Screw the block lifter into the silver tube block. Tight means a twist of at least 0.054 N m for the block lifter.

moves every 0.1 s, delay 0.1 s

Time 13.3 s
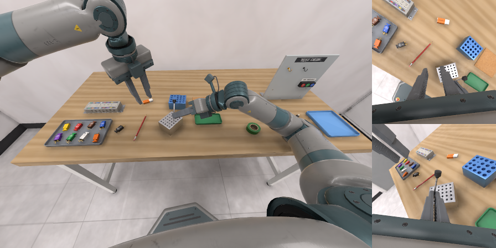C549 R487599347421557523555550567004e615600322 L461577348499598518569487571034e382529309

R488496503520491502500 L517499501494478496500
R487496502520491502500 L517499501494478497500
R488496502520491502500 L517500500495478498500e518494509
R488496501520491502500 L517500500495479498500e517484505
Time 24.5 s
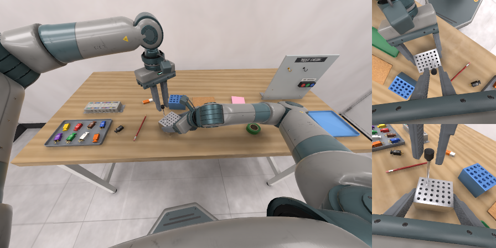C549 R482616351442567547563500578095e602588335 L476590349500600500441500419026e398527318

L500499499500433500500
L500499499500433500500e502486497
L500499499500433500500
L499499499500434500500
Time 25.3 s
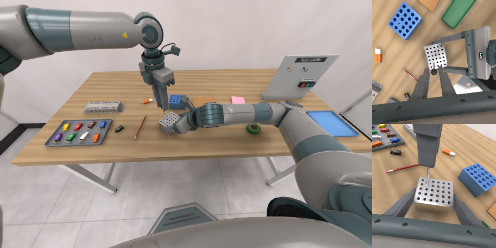C549 R482616351442567547563500578095e602588335 L476590349500600500580499440026e399518315

L499499499500433501500
L499499499500433501500
L499499499500433500500
L500499499501434500500e506481494
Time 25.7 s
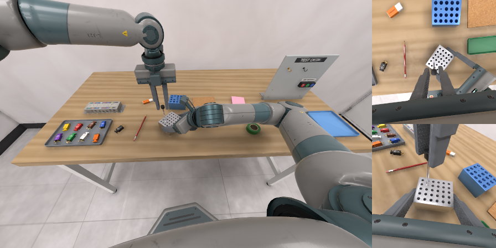C549 R482617351442567547563500578095e602588335 L476590349500600500596500529026e400510313

L500499499500434500500
L500498499500434500500
L500499499500433500500
L500499499500437500500
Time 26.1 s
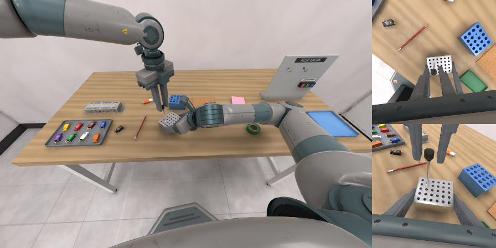C549 R482617351442567547563500578095e602588335 L476590350500600500544500590026e403503311

L500499499500457500500
L499499499500479500500
hold
hold
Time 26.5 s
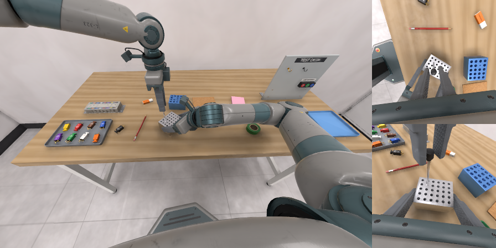C549 R482617351442567547563500578095e602588335 L476590350500600500497500600026e404500309

hold
L500499499500500500483
hold
L500499499
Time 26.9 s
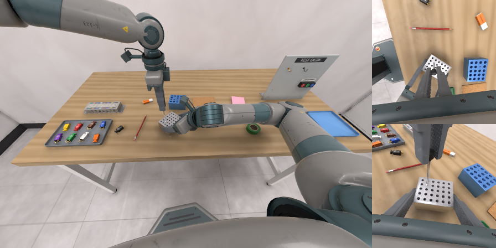C549 R482617351442567547563500578095e602588335 L476590349500600500496500600015e405500309

hold
L500499499500504500500
L500499499500523500500
L500499499500545500500e495515506
L500499499500560500500
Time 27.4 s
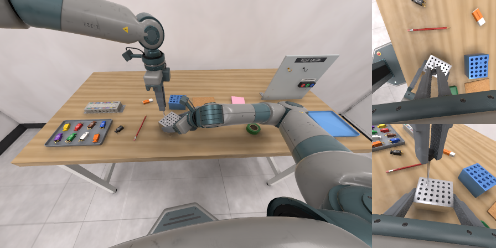C549 R482617351442567547563500578095e602588335 L476590349500600500521500598015e404502310

L500499499500565500500
L500499499500566499500
L500499499500566499500
L500499499500566499500e494521507
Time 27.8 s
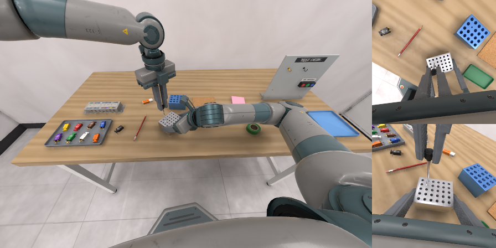C549 R482616351443567547563500577095e602588335 L476590349500600500586500552015e401509313

L500499499500567500500
L500499499500567500500
L499499499500567499500
L499499499500566499500e495516504
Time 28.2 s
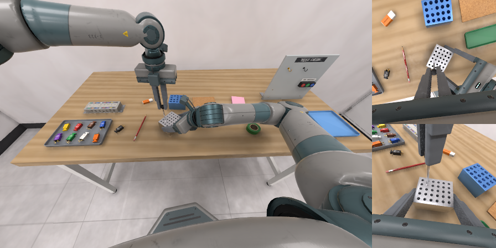C549 R482616351443567547563500577095e602588335 L476590349500600500596500471015e399516315

L499499499500566499500
L500499499500566500500
L500499499500567500500
L499499499500567500500
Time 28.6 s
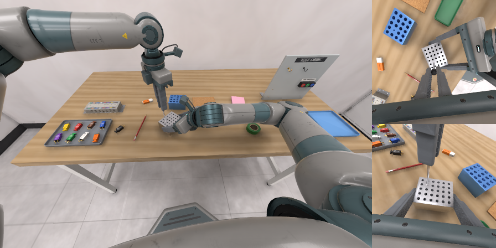C549 R482616351443567547563500577095e602588335 L476590349500600500553500415015e398520316

L499499499500566500500
L499500499500566500500e500514504
L499500499500566500500
L499500499500567500500
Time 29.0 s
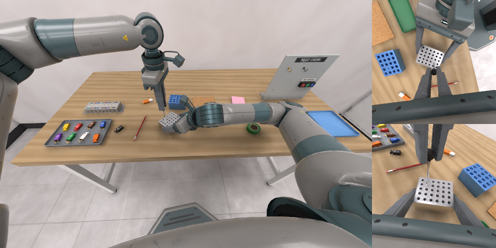C549 R482616351443567547563500577095e602588335 L476590349500600500473500404015e398525317

L499500499500567500500
L499500499500566500500e500512503
L499500499500566500500
L499500499500566500500
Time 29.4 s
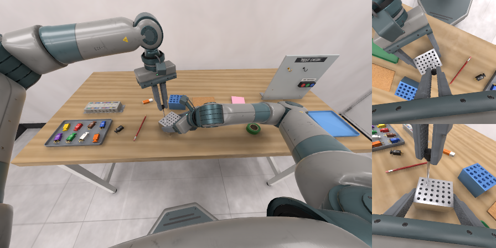C549 R482617351443567547563500577095e602588335 L476590349500600500411500455015e397530318

L500500499500567500500
L500500499500567500500
L500500499500567500500e503510503
L500500499500566500500
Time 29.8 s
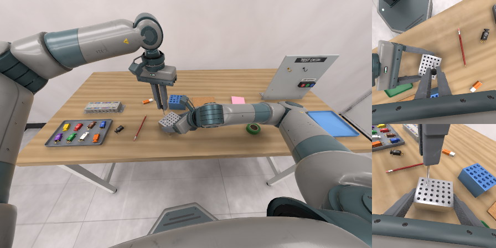C549 R482617351443567547563500577095e602588335 L476590349500600500411500546015e398535320

L500500499500562500500
L500500499500543500500
L500500499500522500500
hold
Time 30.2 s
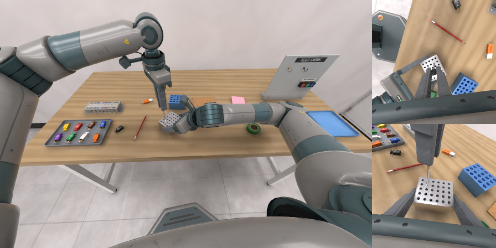C549 R483616351443567547563500577095e602588335 L476590349500600500451500587015e398537320

hold
hold
L499500499500477500510
L499500499500453500500
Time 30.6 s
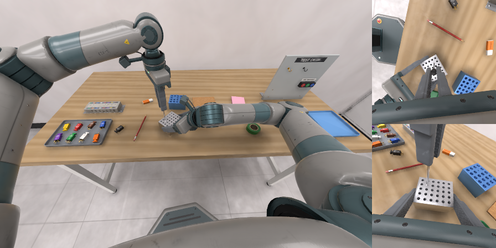C549 R483616351443567547563500577095e602588335 L476590349500600500450500587015e398537320

L500499499500437500500e499490498
L500498499500434500500
L500498499500434500500
L499499499500433500500
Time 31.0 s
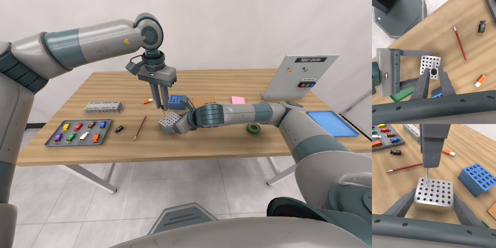C549 R482617351442567547563500578095e602588335 L476590349500600500402500520025e398533319

L500499499500433500500
L500499499500433500500e500487497
L500499499500434500500
L499498499500434500500
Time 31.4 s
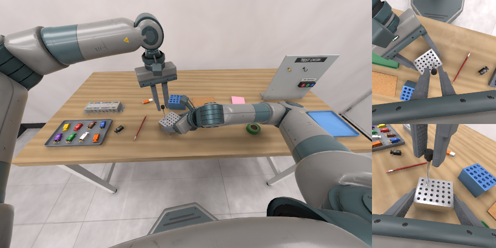C549 R482616351442567547563500578095e602588335 L476590349500600500414500449025e398531319

L499498498500433500500
L500499498500433500500
L500499499501433500500
L500499499501434500500e501487497
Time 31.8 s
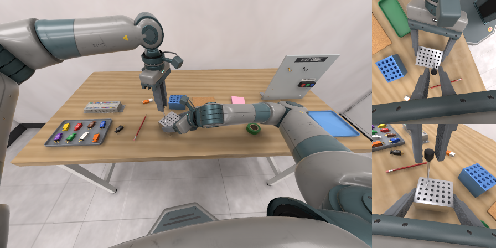C549 R483616351442567547563500578095e602588335 L476590349500600500479500402025e398526318

L500499499500434500500
L500499499500433500500
L500499499500433500500
L499499499501433500500e502484495
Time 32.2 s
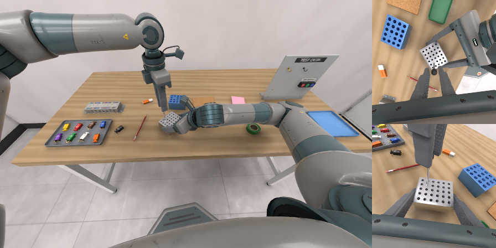C549 R482617351442567547563500578095e602588335 L476590349500600500559500419025e398521316

L499498499501433500500
L499499499500433500500
L500499498500434500500
L500499499500434500500e505483495
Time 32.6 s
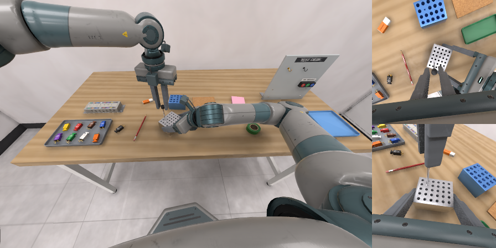C549 R482616351442567547563500578095e602588335 L476590349500600500600500499025e400514314

L500498499500434500500
L499498499501433500500
L499499499500433500500
L499499499500433500500
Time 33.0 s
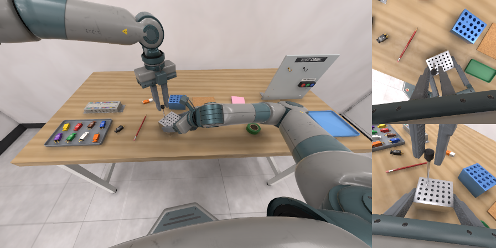C549 R482616351442567547563500578095e602588335 L476590349500600500568500574025e401507312

L500499499500433500500
L500499499500437500500e511480494
L500499498500457500500
L499499499500479500500
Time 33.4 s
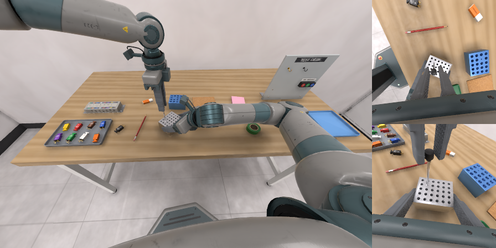C549 R482616351442567547563500578095e602588335 L476590349500600500499500600025e404500309

hold
hold
hold
L500499499500500500484
hold
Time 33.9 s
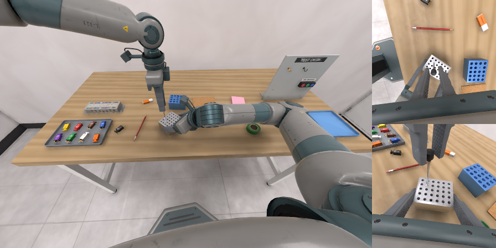C549 R482616351442567547563500578095e602588335 L476590349500600500494500600025e405499309

L500499498
hold
hold
hold
L500499499500504500500
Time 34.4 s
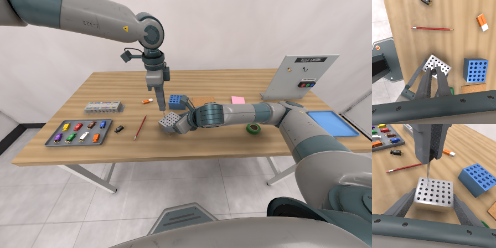C549 R482616351442567547563500578095e602588335 L476590349500600500494500600015e405499309

L500499499500523500500
L500499499500545500500
L500499499500560500500
L500499499500565500500
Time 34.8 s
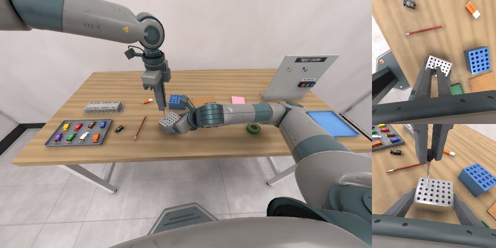C549 R483616351443567547563500577095e602588335 L476590349499600500538500592015e403504311

L500499498500566499500
L500499498500567499500
L500499498500567499500e494520506
L500499498500567500500
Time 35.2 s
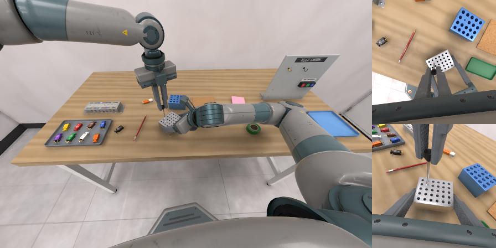C549 R483616351442567547563500578095e603588335 L476590349500600500594500534015e400511313

L500499499500567500500
L500499499499567500500
L500500499499566500500
L500500498499566500500e497517505
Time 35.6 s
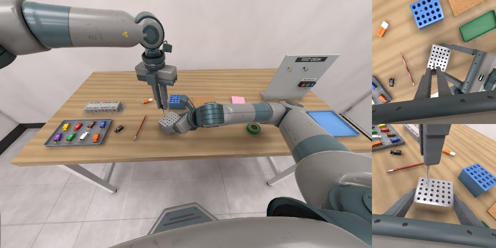C549 R482616351443567547563500578095e602588335 L477590349499600500588501453015e399517315

L499500498500566499500
L499500498500567499500
L499500499499567500500
L499500499500567500500e501514505
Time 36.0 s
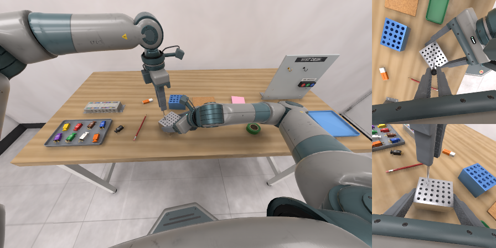C549 R482616351442567547563500578095e602588335 L476590349500600500535500406015e398522316

L499500499500567500500
L499500499500567500500
L499500499500566500500
L499500499500566500500
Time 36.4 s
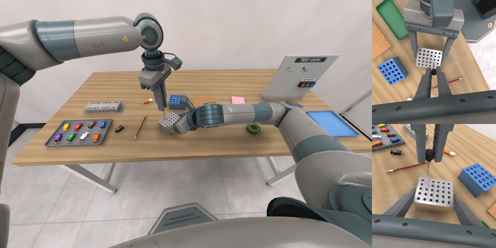C549 R482617351442567547563500578095e602588335 L476590349500600500445500416015e398528318

L500500499500567500500
L500500499500567500500e502511503
L500500499500567500500
L500500499500566500500
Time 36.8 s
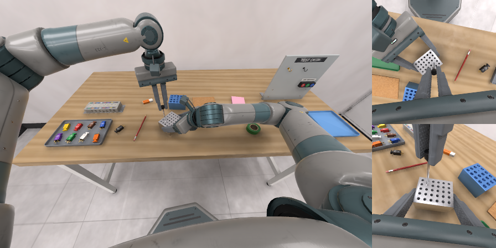C549 R482616351443567547563500578095e602588335 L476590349500600500403500474015e398531319

L500500499500567500500
L500500499500567500500
L500500499500567500500e501508502
L500500499500563500500
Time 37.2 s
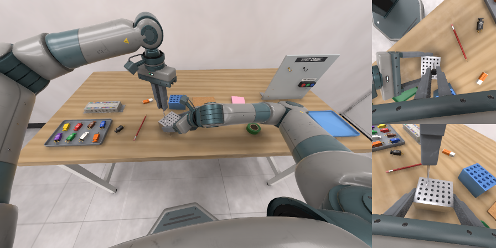C549 R483616351442567547563500578095e602588335 L476590349500600500416500554015e398535320

L500500499500543500500
L500500499500522500500
hold
hold
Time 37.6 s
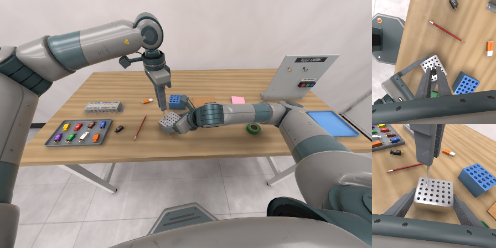C549 R483616351442567547563500578095e602588335 L476590349500600500452500588015e398537320

hold
L500500499500476500511
L500500499500453500500
L500499499500437500500
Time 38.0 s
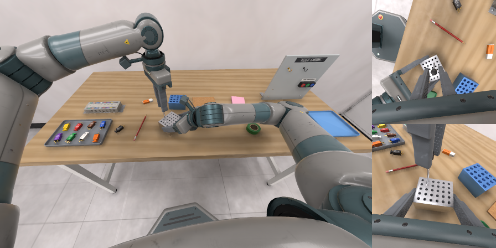C549 R482616351442567547563500578095e602588335 L476590349500600500432500573026e398536320

L500498499500434500500
L500498499501434500500e500489498
L500499499501433500500
L499499499500433500500
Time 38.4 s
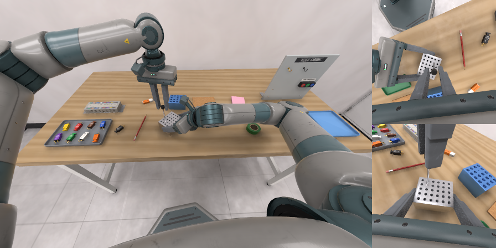C549 R482616351442567547563500578095e602588335 L476590349499600500400499499026e398533319

L499499499500433500500
L499499499500434500500
L500499499500434500500e500488497
L500499499500433500500
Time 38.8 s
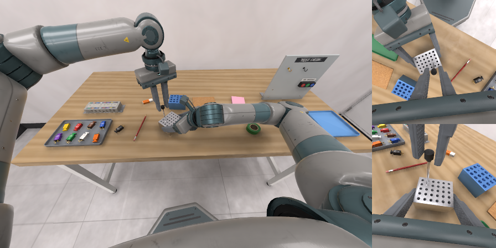C549 R482616351442567547563500578095e602588335 L476590349499600500426499433026e398530319

L500498499501433500500
L500499499501433500500
L500499499501433500500
L500500498500433499500e499487496
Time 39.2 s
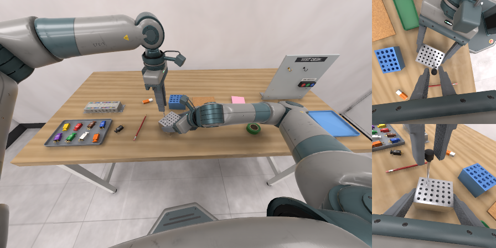C549 R482616351442567547563500578095e602588335 L476590349499600500511500401026e398524317

L500499499501434499500
L499499499501434500500
L499499499500433500500
L500499499500433500500
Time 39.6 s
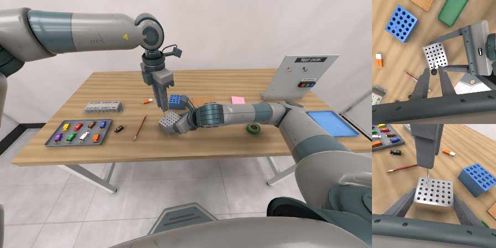C549 R482616351442567547563500578095e602588335 L476590349500600500581500441026e399519316

L500499499500433500500e504485496
L500499499501434500500
L499499498501434500500
L499499499500433500500
